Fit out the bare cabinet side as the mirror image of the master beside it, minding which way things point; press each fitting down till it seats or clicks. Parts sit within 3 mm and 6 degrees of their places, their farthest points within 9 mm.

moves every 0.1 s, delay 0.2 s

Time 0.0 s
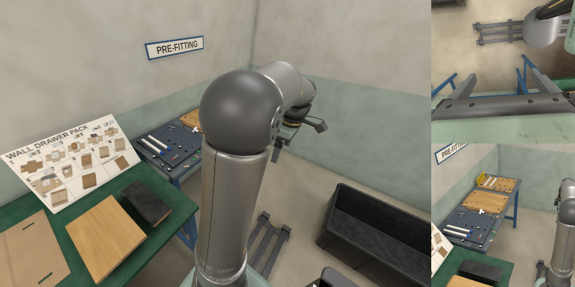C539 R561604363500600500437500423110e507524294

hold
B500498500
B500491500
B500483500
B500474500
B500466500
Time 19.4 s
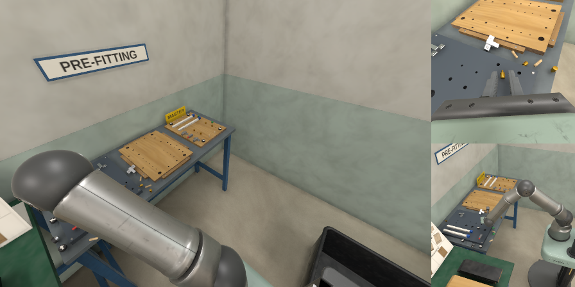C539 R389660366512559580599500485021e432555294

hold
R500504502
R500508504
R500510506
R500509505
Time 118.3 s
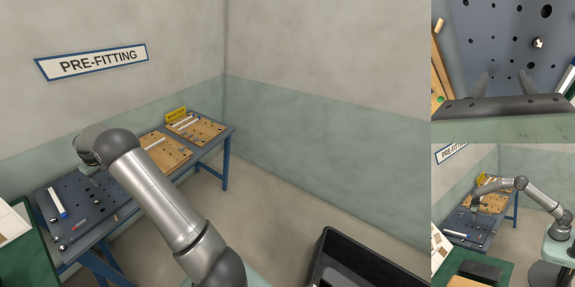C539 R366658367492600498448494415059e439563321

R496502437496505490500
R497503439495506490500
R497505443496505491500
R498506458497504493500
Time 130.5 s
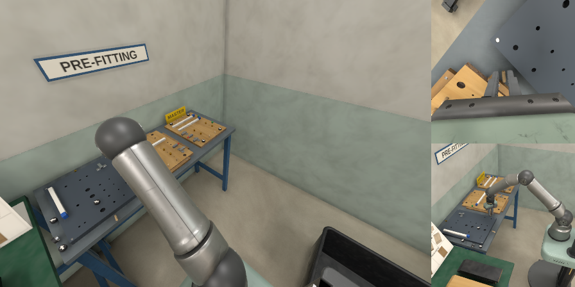C539 R402667383499600504403500476017e447555322

hold
R500500500
R500504500
R500507500
R500509500
R500509500500501500500
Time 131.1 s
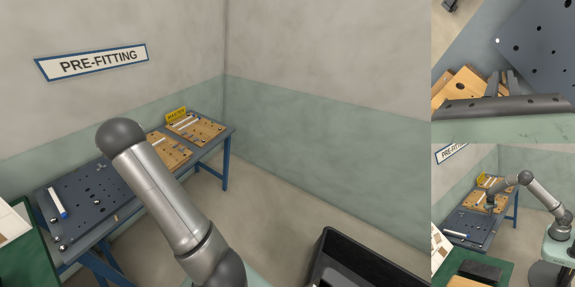C539 R402668383499600504403500476017e447556322

R499507500
R499505500
R500503500
R500502500
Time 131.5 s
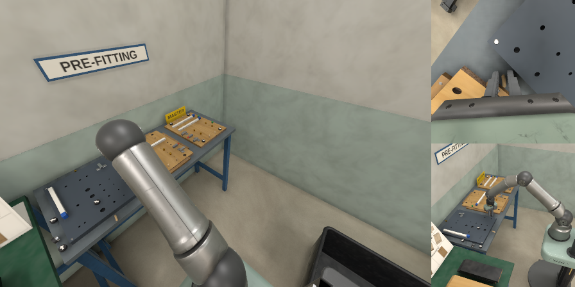C539 R402672383499600504403500477017e446557323

R500501500
R500501500500500500483
hold
hold
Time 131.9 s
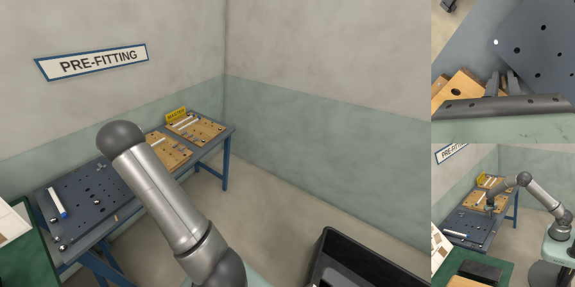C539 R402673383499600504403500477007e446558324

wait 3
R500492500
R501484500500501500500
R505481502500508500500
R510484505500516500500
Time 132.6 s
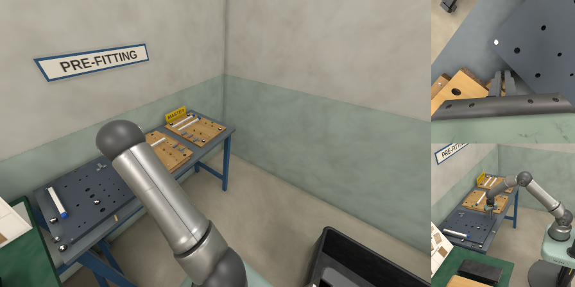C539 R402670383499600504403500477006e447556323

R514490507500523500500
R517495508500527500500
R518498508500529500500
R518500508500528500500
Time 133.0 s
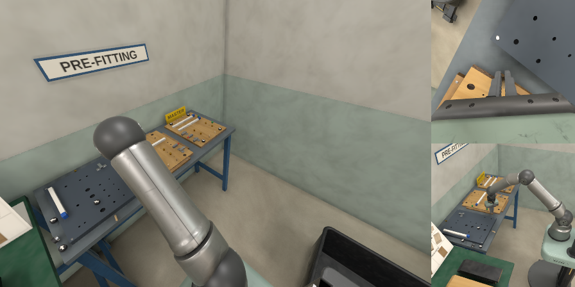C539 R406665385500600504400500499006e448554321

R515503507500524499500
R512505506500519499500
R507504504500512500500
R503503501
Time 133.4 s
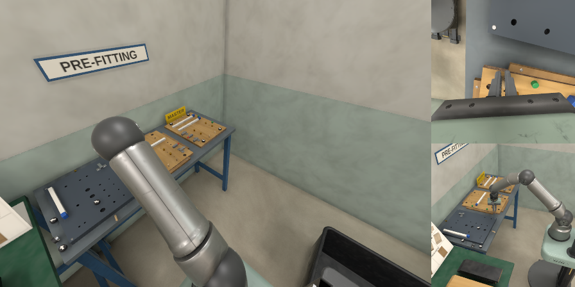C539 R414665388502600504408500539006e447554320

R501502500
R500501500
hold
hold
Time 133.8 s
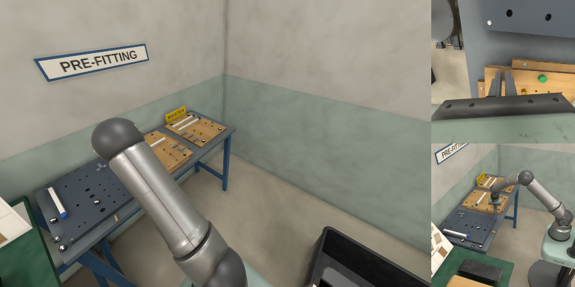C539 R416666389502600504413500549006e447555321

R500503500
R500505500
R500505500
R500504500
R500503500
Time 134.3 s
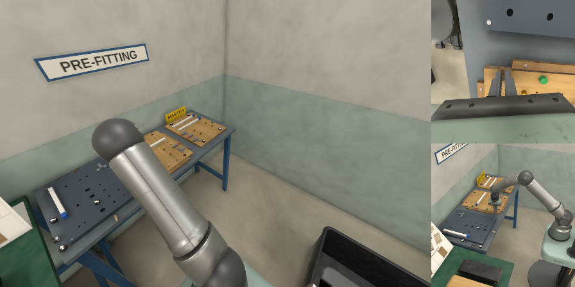C539 R415667389502600504413500549006e446555321

R500502500500500500510
R500501500500500500508
hold
hold
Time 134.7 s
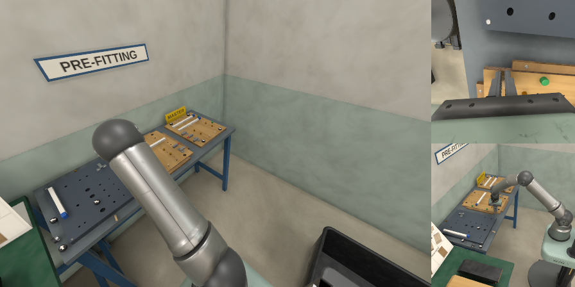C539 R415669389502600504413500549016e446556322

hold
hold
hold
R500494500
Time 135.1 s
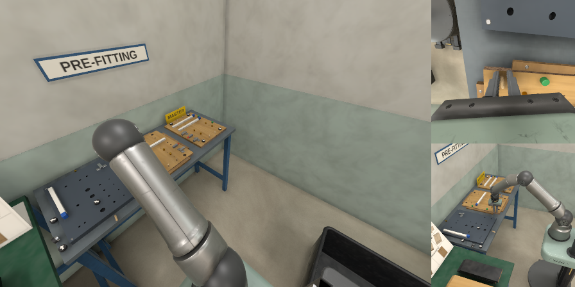C539 R416669389502600504413500549014e446556322

R500489500502500499500
R500488501509500495500
R500490501516500491503
R500491500521500489500
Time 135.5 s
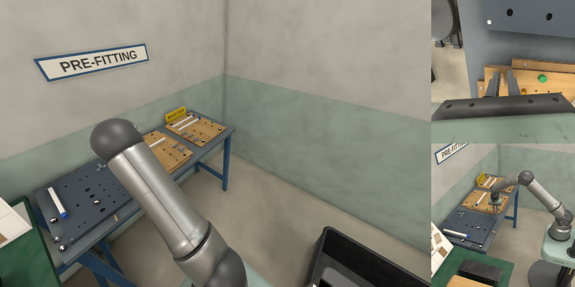C539 R416665389505599509413500549014e445554318

R501492501523500488500
R500495501522500488500
R500497501519500489500
R500499501513500493500
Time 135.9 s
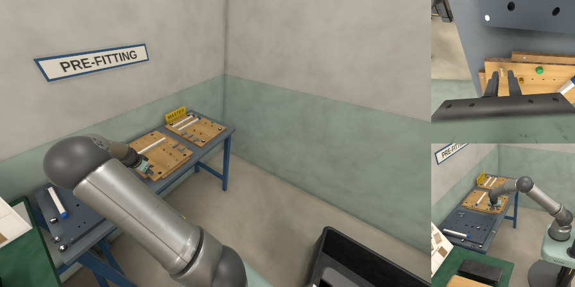C539 R416662390520591536413500548017e436555304

R500500501506500496500
R501501501502500498500
hold
hold
